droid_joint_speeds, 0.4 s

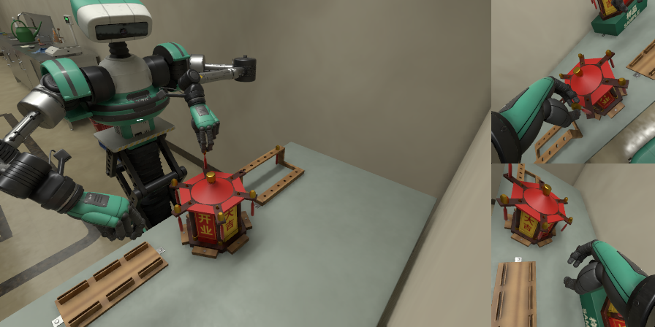R joints 58 56 -38 78 93 -81 -43, 543 -322 237, -1 2 -100, 56 83 1, 28, tips 15 25 124, 24 68 125, 6 68 125, -10 40 66, -21 40 60. L joints 89 44 -83 131 55 -82 73, 403 32 258, 3 -3 -100, -97 25 -4, 11, tips 15 -35 124, 24 -61 125, 6 -61 125, -10 -43 56, -22 -42 51. Torso joints 351. Base. Camera 1020 -428 689, -57 61 -55, 74 68 -1

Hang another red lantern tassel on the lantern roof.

[-0.01, 0.00, 0.00, 0.01, 0.00, 0.00, 0.00, 0.70, 0.000, 0.000, 0.000, 0.000, 0.000, 0.000, 0.000, 0.000, 0.000, 0.000, 0.000, 0.000, 0.000, 0.000, 0.000, -0.15, 0.02, -0.21, 0.02, -0.33, 0.13, 0.10, 1.00, 0.000, 0.000, 0.000, 0.000, 0.000, 0.000, 0.000, 0.000, 0.000, 0.000, 0.000, 0.000, 0.000, 0.000, 0.000, 0.001, 0.000, 0.000, 0.000]
